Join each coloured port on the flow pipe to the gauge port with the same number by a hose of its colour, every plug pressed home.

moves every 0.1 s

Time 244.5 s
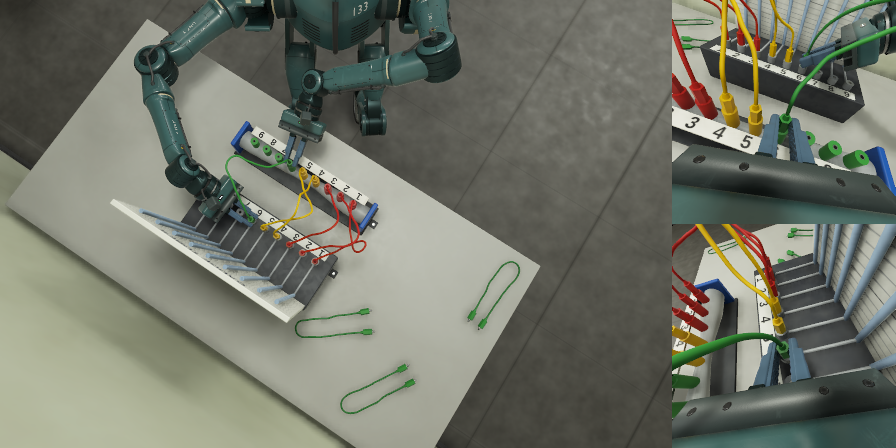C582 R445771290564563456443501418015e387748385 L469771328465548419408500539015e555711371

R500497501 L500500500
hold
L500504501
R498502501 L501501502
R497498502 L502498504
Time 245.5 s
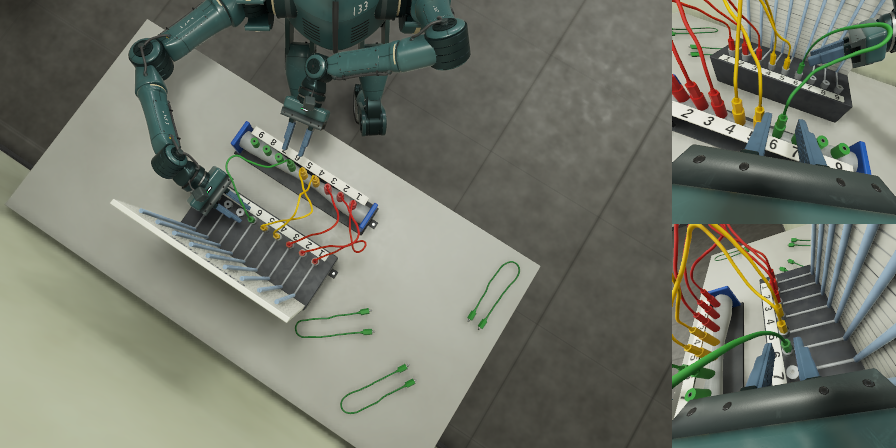C582 R441761293565562455443500418032e384745388 L472761334465547419408500539034e559704375

R485456511 L510454518500501500500e520475523
R490453516 L516453517501503499500e530480524
R497454521 L524454515502506499500e542487524
R508460527 L533460512502510498500
R517466534 L542467509503513497500
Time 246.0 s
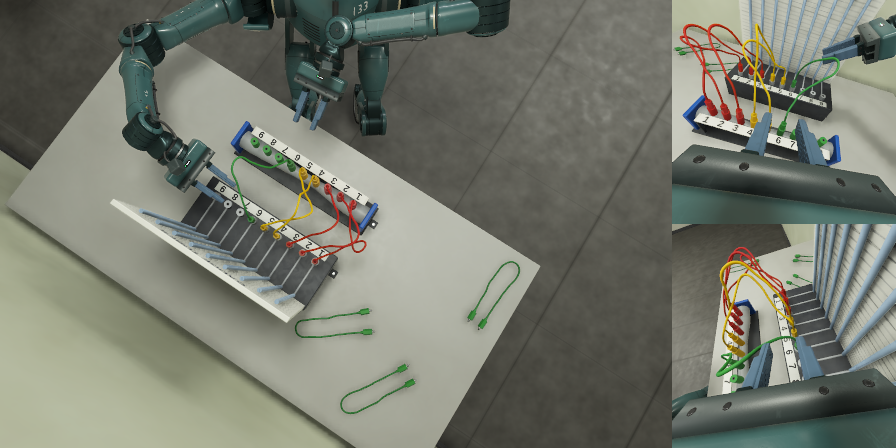C582 R438737304565562455443500418034e382736392 L483736343459549423412501548034e580696388

R528474540 L550474506504516497500
R535479546 L556477505505518496500
R539483548500500500500e493489516 L557480505505519496500
R538483549 L556481505504519496500
R538483548 L549484504504516496500
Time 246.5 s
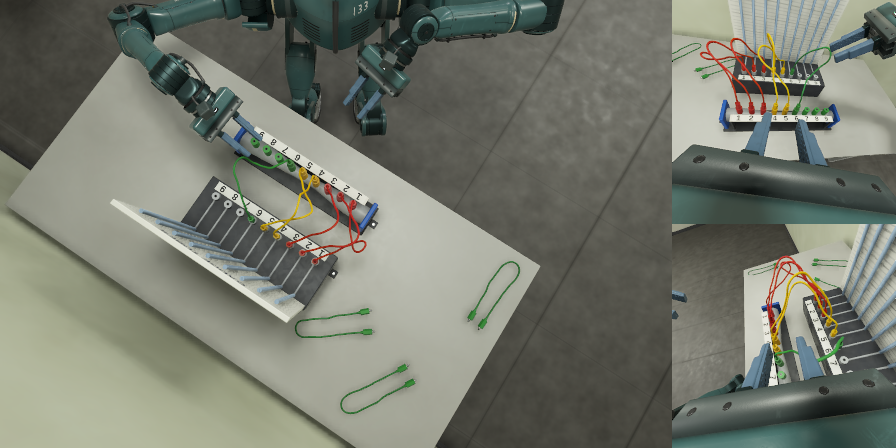C582 R456725328564562454442500419034e378730401 L512723347440557444432501573034e614714399

R536484545 L539488503503513497500
R531487538 L526492502502509498500
R525490531 L516495501502505498500
R518493522 L507498500
R511495513
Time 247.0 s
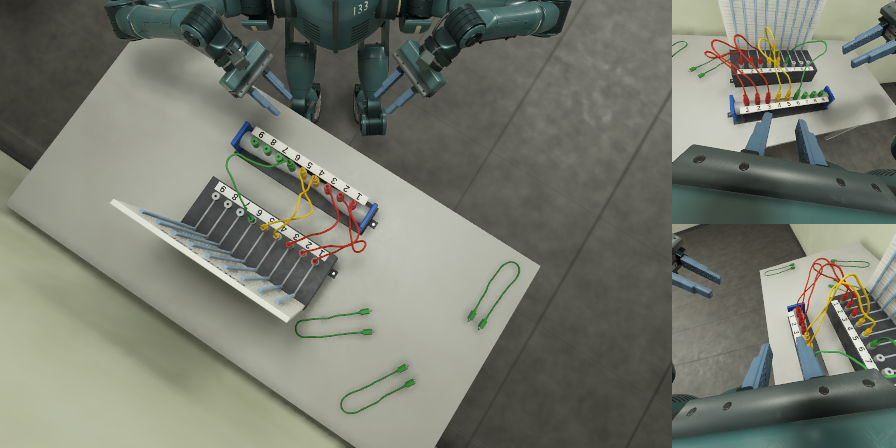C582 R471719347564562454442500419034e380724402 L525719348435561456444500583034e620721403

R505498506 L500500500500500500500
L500500500
R500500500500501500500
hold
R500500500500500500500
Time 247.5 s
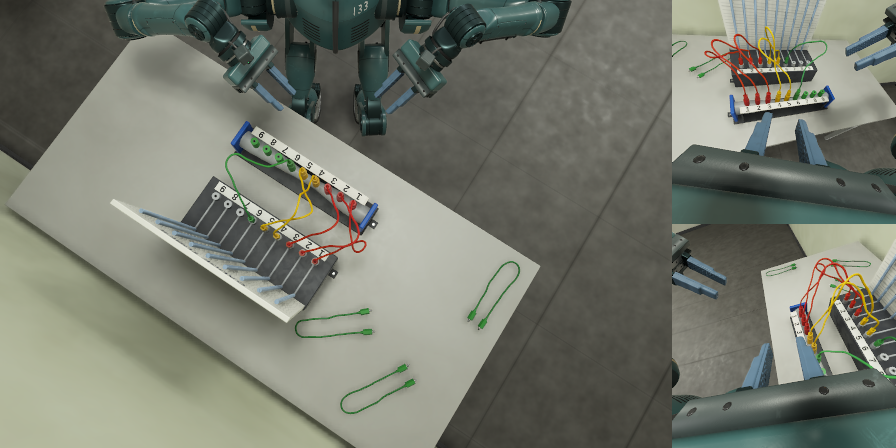C582 R473718349563562453441500419034e380723402 L526719348435561456444500583034e620721403

hold
hold
R500501500
R500502499 L500500499
Le500497502
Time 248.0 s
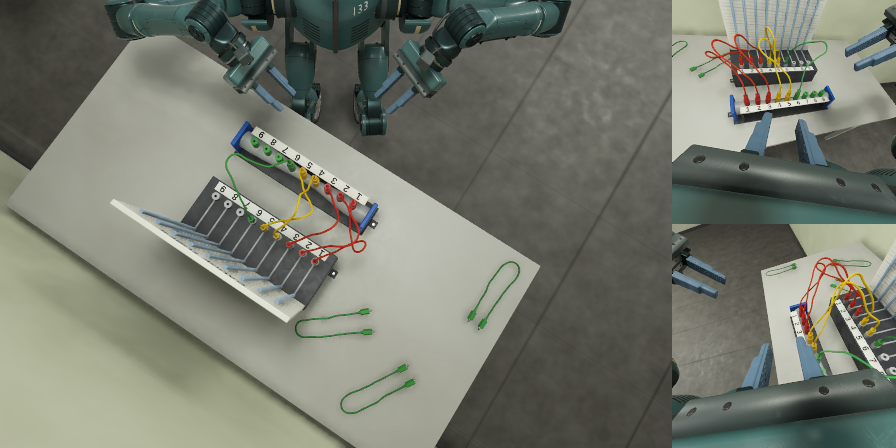C582 R473719348564562454441500419034e380724402 L526719347435561456444500583034e620721403

hold
hold
hold
hold
B501502500
B503505500
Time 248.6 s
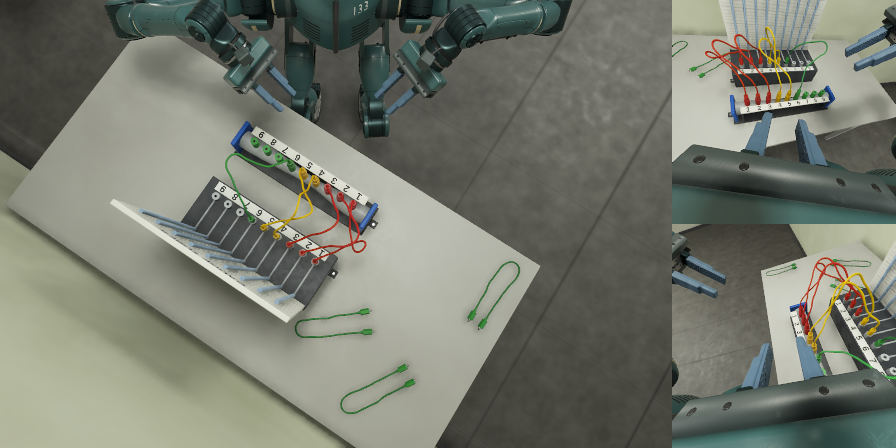C582 R473719348564562454441500419034e380724401 L526719347435561456444500583034e620721403

L501500500 B504508500
B505511499
B507513499
B509516499
B510519500
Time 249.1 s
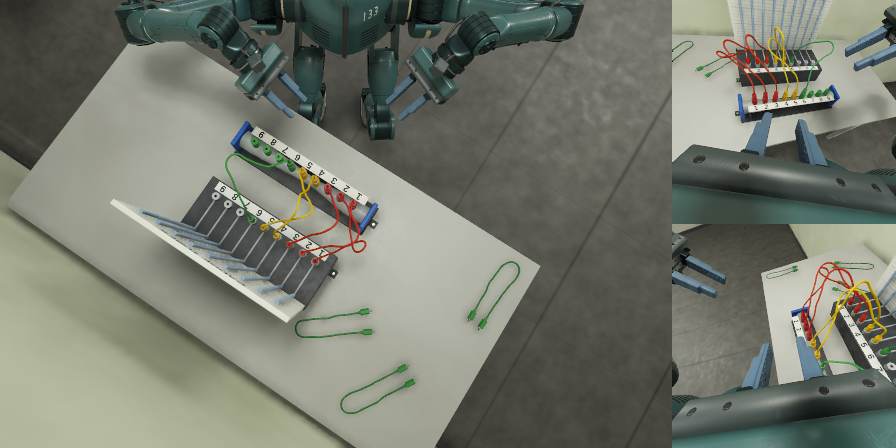C582 R480719344564562454441500419034e386724398 L533719343435562456444500583034e626721399

B511522499
B512524499
B513526499
B514528499
B516530499
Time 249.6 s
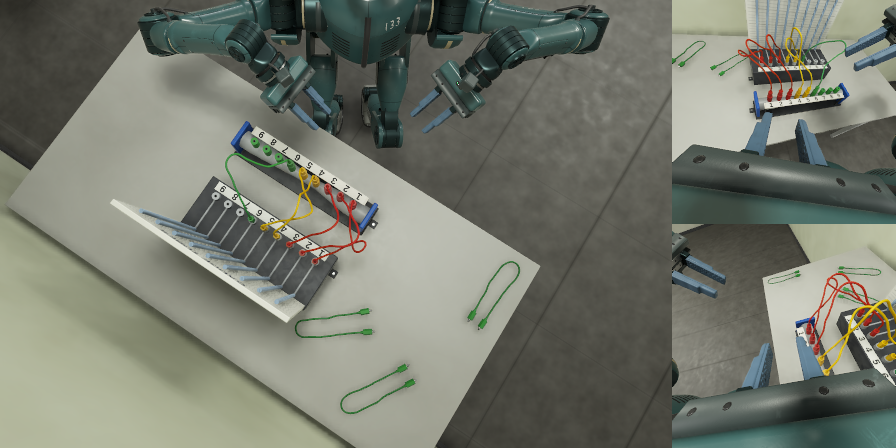C582 R494719337563562453441500419034e400724392 L547719336434561456444500583034e640721392

B517532499
B517534499
B518536498
B519537498
B519537499
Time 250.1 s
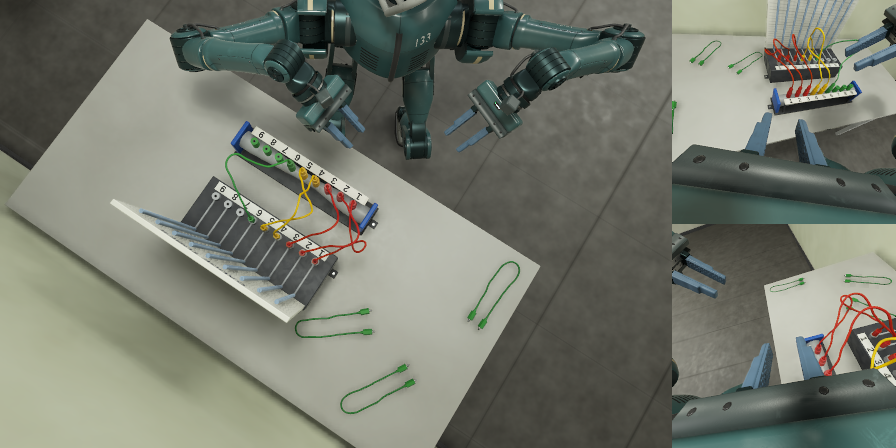C582 R512719327563562453440500420034e418724382 L565719325434561457445500583034e658721381

B519538499
B520539498
B520539498
B520539499
B520539499
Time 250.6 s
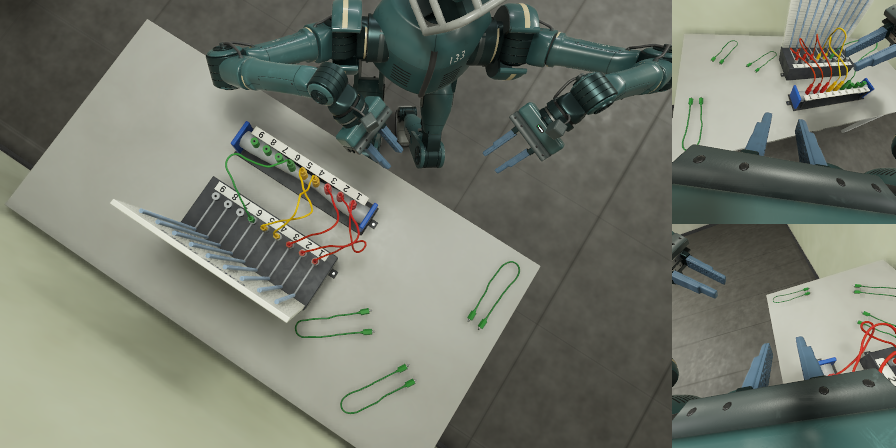C582 R533719315563562453440500420034e439724371 L586719314434561457445500584034e679721369

B520539499
B519538498
B519537498
B519536498
B518535499
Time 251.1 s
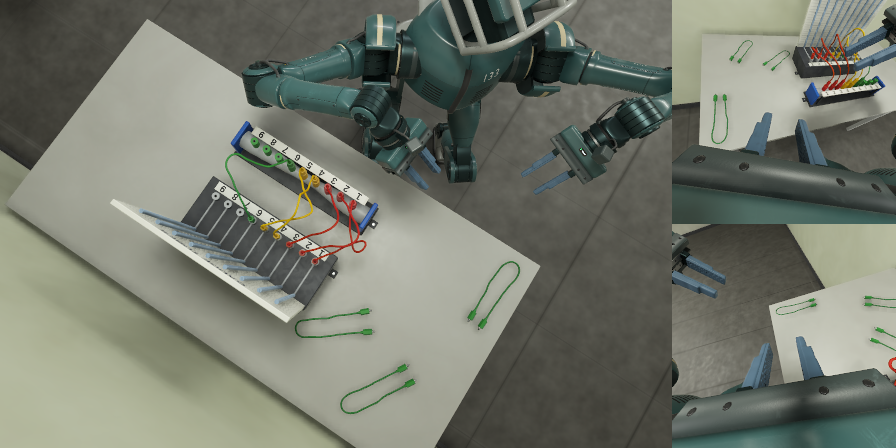C582 R552719304562562452439500420034e459724361 L605719302434561457446500584034e699721357

B517533499
R499500501 B516532499
B515531499
B514528499
B513526499
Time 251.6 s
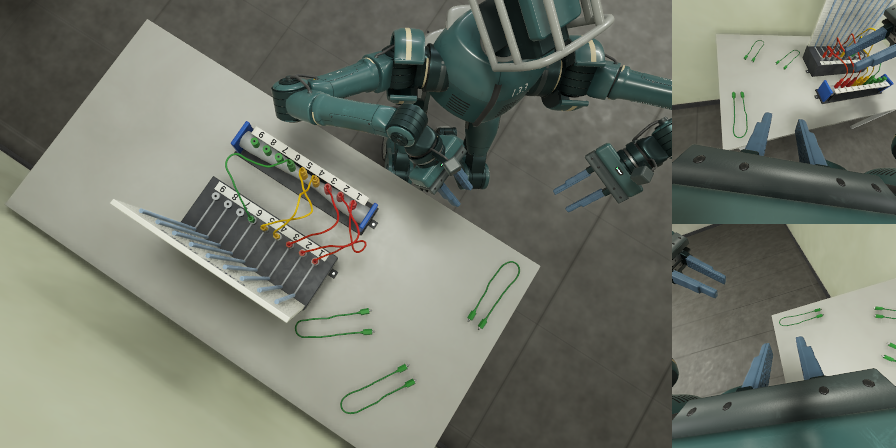C582 R568719295562562452439500421034e476724352 L621719293433561458446500584034e715721347

B512523499
B511521499
B510518499
B508516499
B506513500
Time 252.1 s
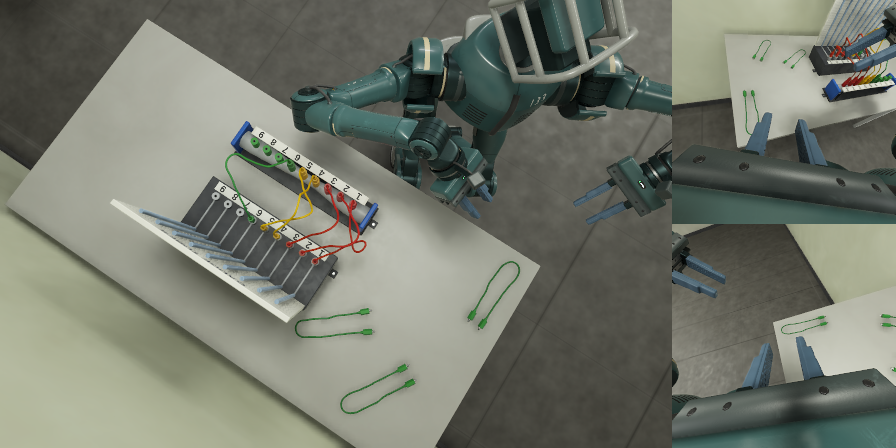C582 R578719290562562452439500421034e486724346 L631719287433561458446500584034e726721340

B505510500
B504507500
hold
hold
hold
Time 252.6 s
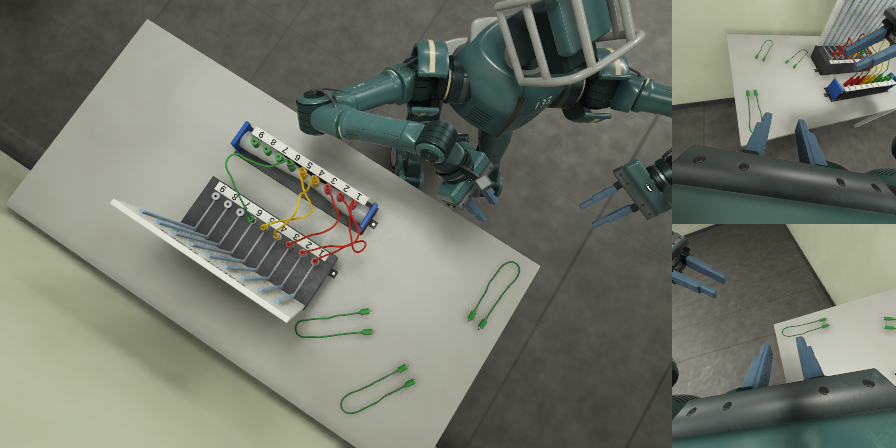C582 R580719288562562452439500421034e489724344 L633719286433561458446500584034e729721339

hold
hold
R501503498501498502496
R503507495502495504500
R506513490504490507500
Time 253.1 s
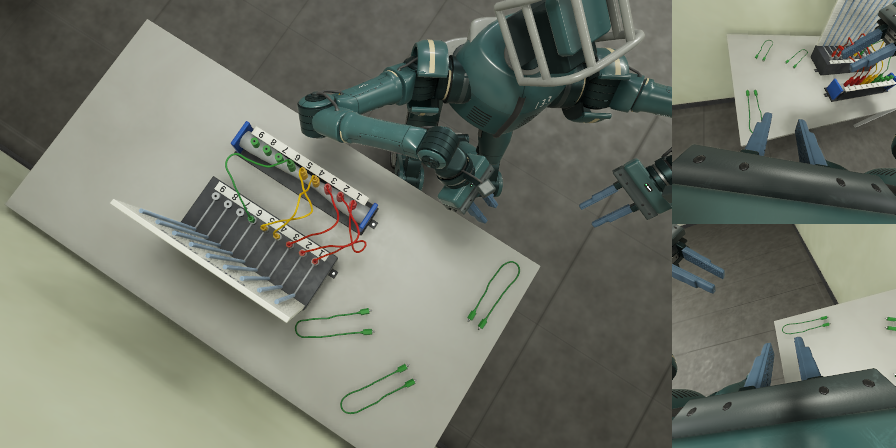C582 R581721287562565457443499418030e490723343 L633719286433561458446500584034e729721339

R507518486506486510500
R509525482507481514500
R511529478507478518500
R511532475506476520500
R510532474504475521500
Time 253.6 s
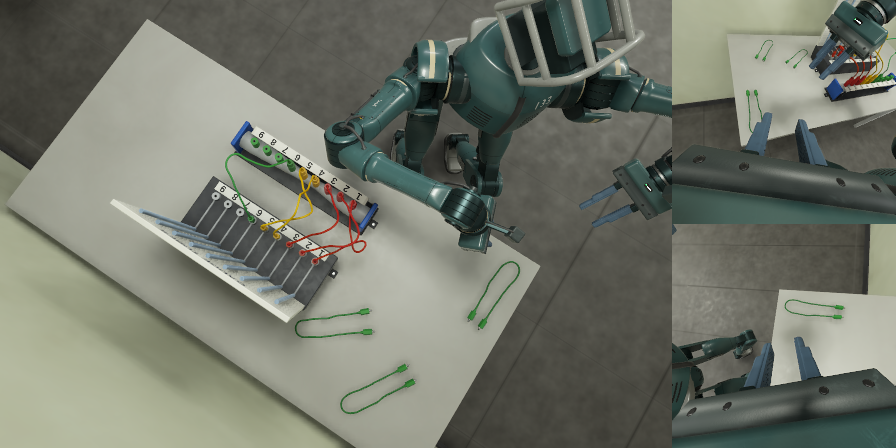C582 R586735275549587490481499402030e505722325 L633719286433561458446500584034e729721339

R509533473502474521500
R509531473499475521500
R509531471497475522500
R509531469495474522500
R508531468493474521500
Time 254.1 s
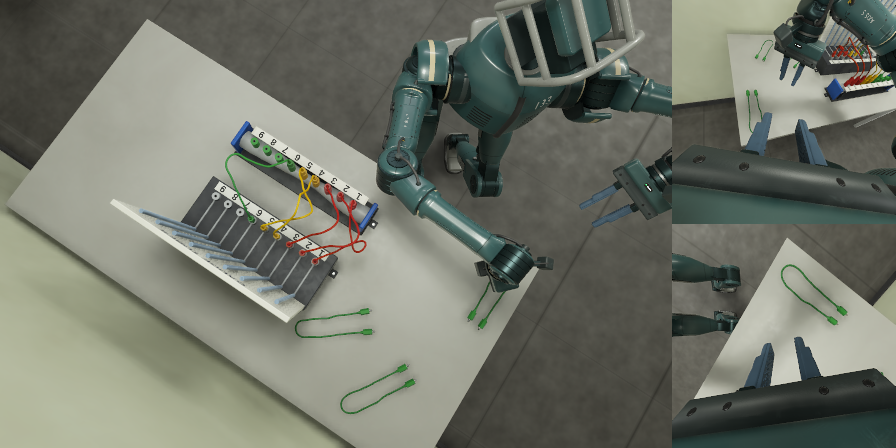C582 R591752260511599503530499404030e533722310 L633719286433561458446500584034e729720339

R508529468491474520500
R509529466488474520500
R510529465487474519500
R509529465486475517500
R508528467485477514500
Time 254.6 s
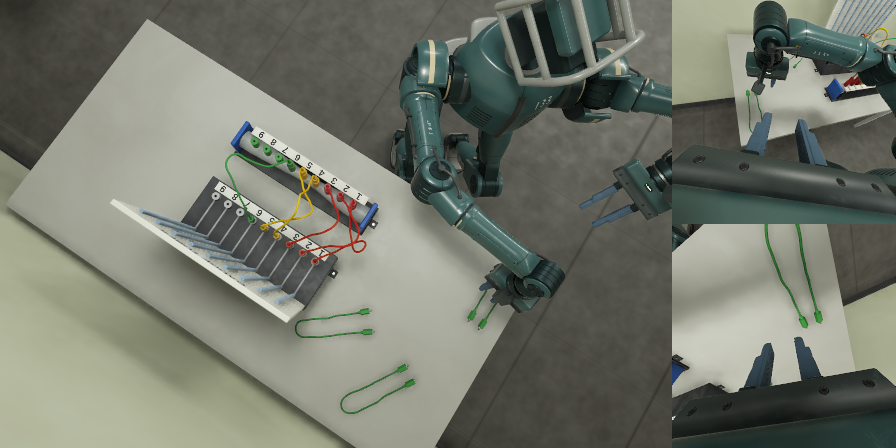C582 R596768242480596480570500429030e554726306 L633719286433561458446500584034e729721339

R507532472486479511500
R506534477488483508500
R503532484492489505500
R501527490495493503500e498508498
R500521495
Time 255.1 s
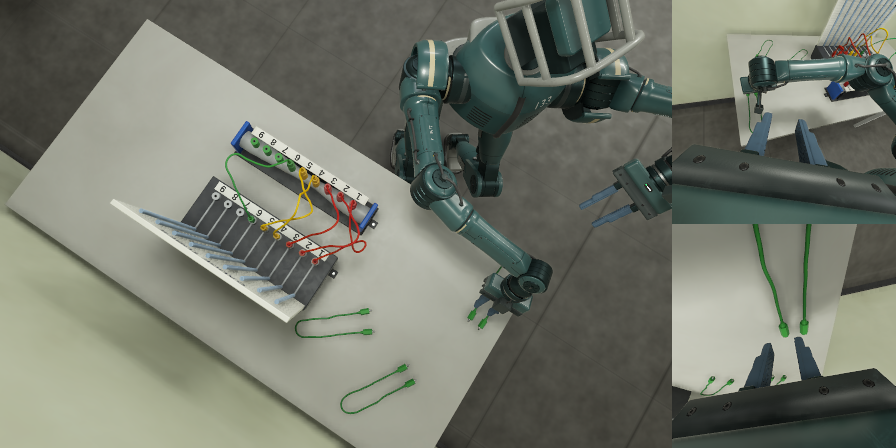C582 R597785232475589461585501447030e555732304 L633719286433561458446500584034e729721339

R499514498499499500500
R499507499
hold
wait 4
R500500501
hold
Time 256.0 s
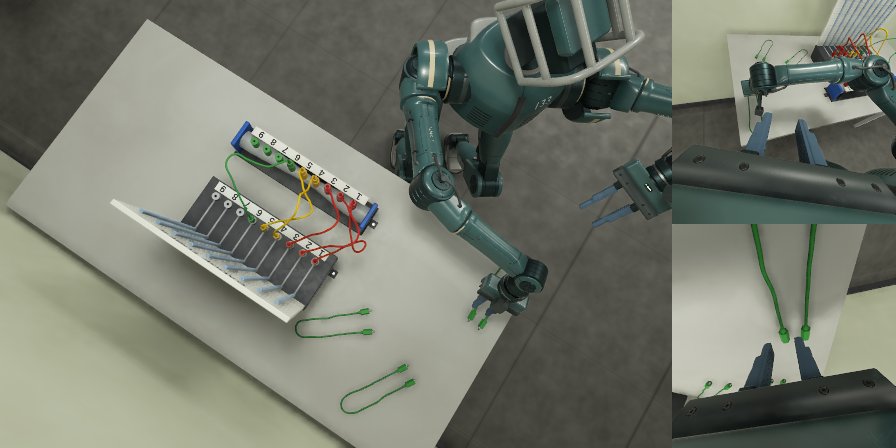C582 R597788232475588460585500448030e555734304 L633719286433561458446500584034e729721339

hold
hold
R499504498499500500500
R497508496499501500500
R495514493499502501500
R495517491499502501500
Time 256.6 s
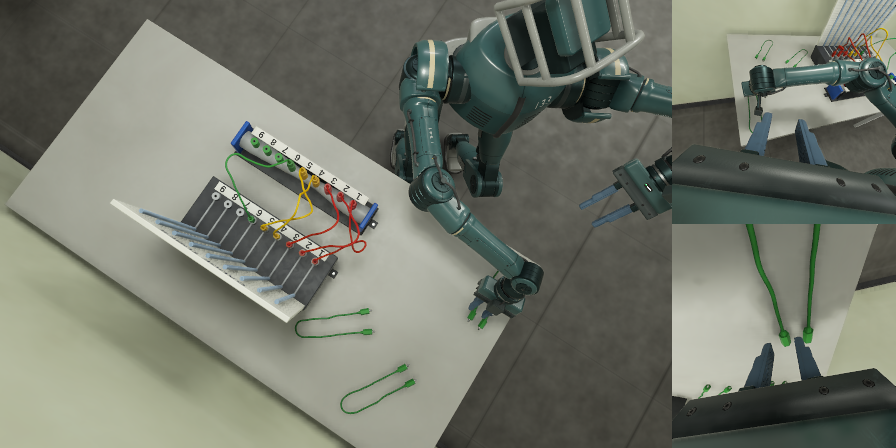C582 R596792230474588459584500446030e555736303 L633719286433561458446500584034e729721339

R495517491
R495514493
R497510495
R499506497
R499503499
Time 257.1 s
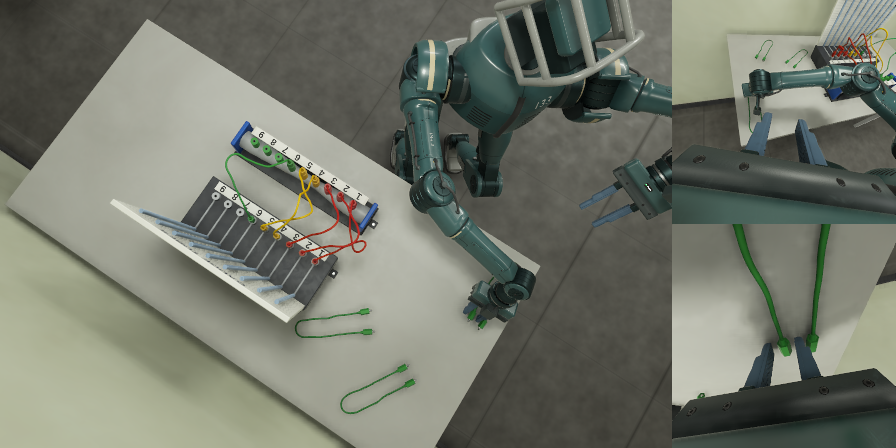C582 R594797227474587459584500446030e556740302 L633719286433561458446500584034e729721339

hold
hold
R500502499500500500470
hold
hold
hold
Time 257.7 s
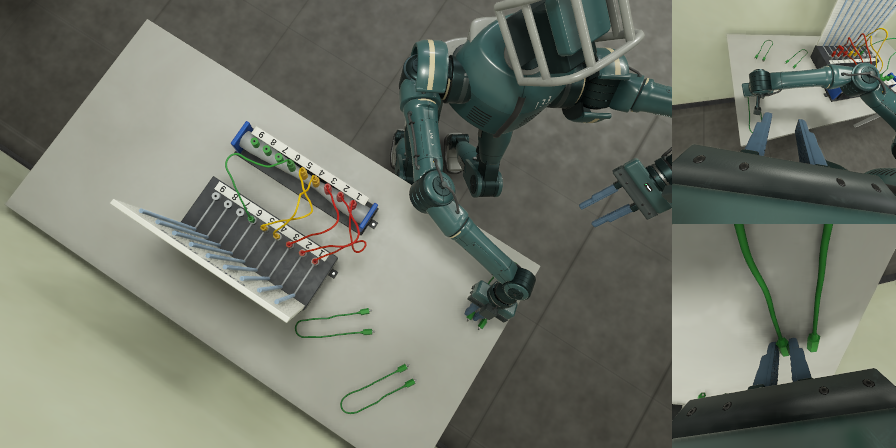C582 R594797227473587460584500445015e556740302 L633719286433561458446500584034e729721339

R501502499
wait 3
R501499499
R501495500500501499500
R500489502502502498500
R500484504505503497500
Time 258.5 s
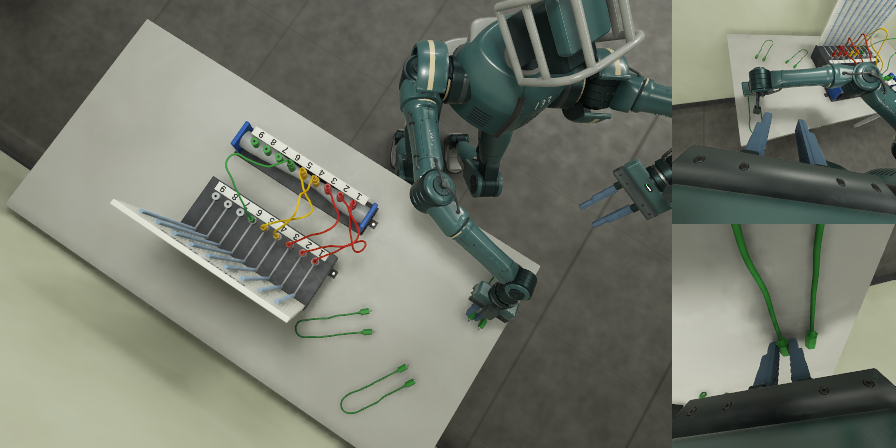C582 R594795228474588461583500444015e556739303 L633719286433561458446500584034e729721339

R500481507507504495500
R501477510509506492500
R499471513512508489500
R500467515514510487500
R501462519516512485500
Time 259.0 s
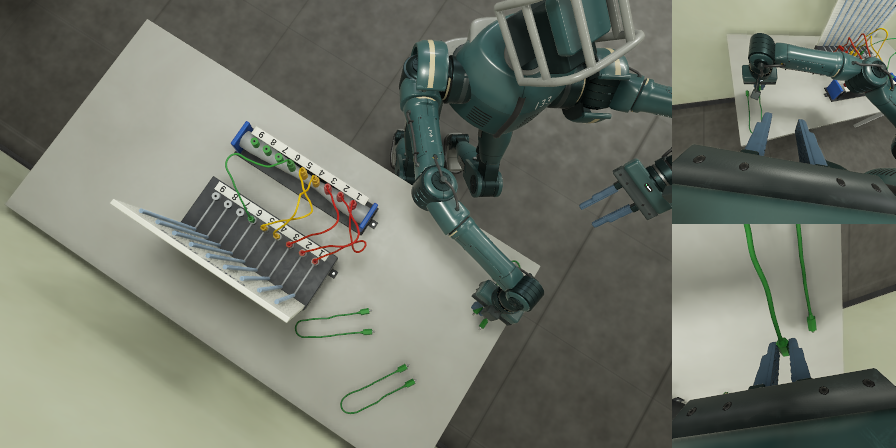C582 R594781233487597481575497434015e557734304 L633719286433561458446500584034e729721339

R502457522517514482500
R502455524518515479500
R502453526518517478500
R502450527517518477500
R502449526514518476500
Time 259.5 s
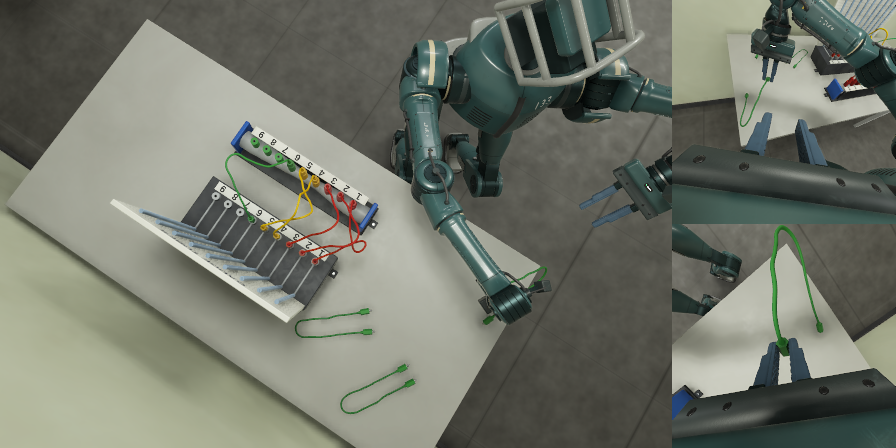C582 R596756247525596511551497414015e552727305 L633719286433561458446500584034e729721339

R502447525512519476500
R502444525510520477500
R502443524508520478500
R501442524506520479500
R499441522504521481500
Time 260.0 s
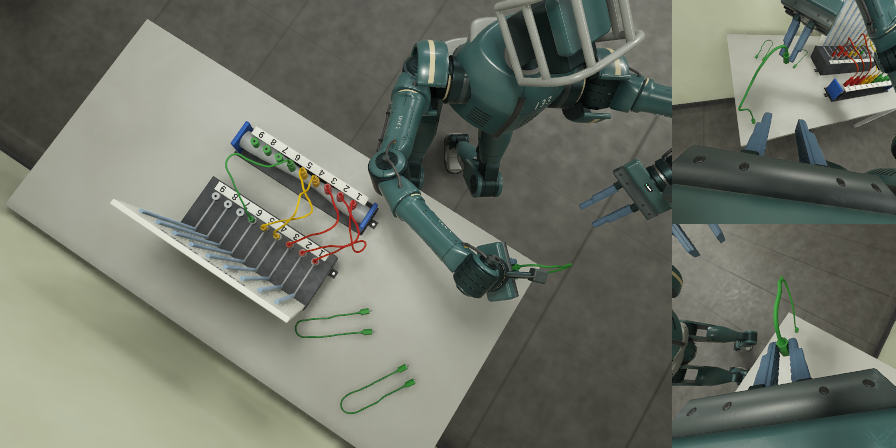C582 R597726260566575507514497401015e527724311 L633719286433561458446500584034e729721339

R499442520502521484500e466488520
R499443520501521486500e472484522
R498442519500521487500e477481523
R497444517499520489500
R497445517499520492500
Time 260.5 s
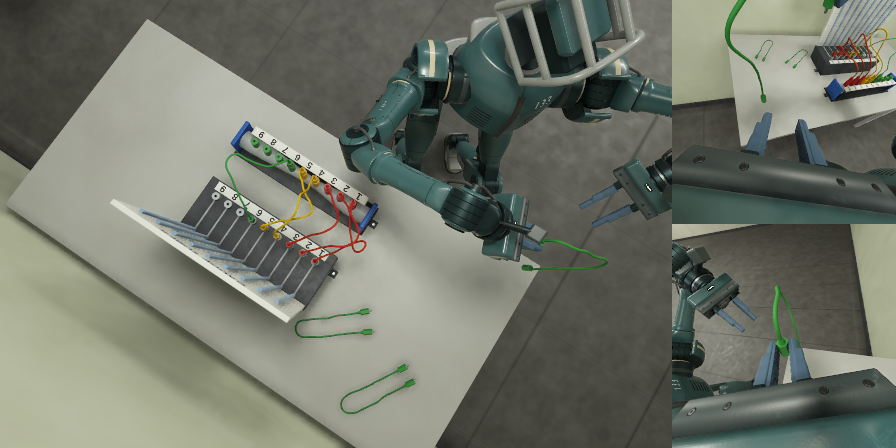C582 R596694271580555478474499403015e514715323 L633719286433561458446500584034e729720339

R497450516499518494500
R497455514498517495500
R496461512498515496500
R497467511499512498500
R498474508500510499500
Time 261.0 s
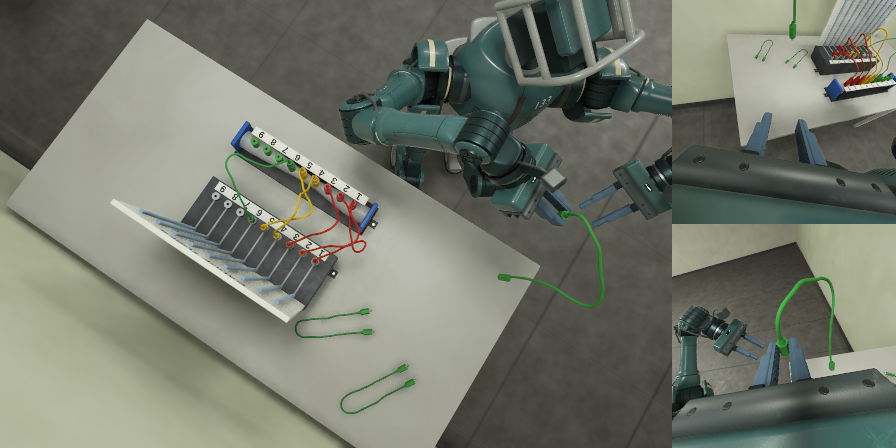C582 R594671279574548453447500415015e514702333 L633719286433561458446500584034e729720339

R498480506500508499500
R498487504500505499500
R499492502499503500500
R500496501
hold
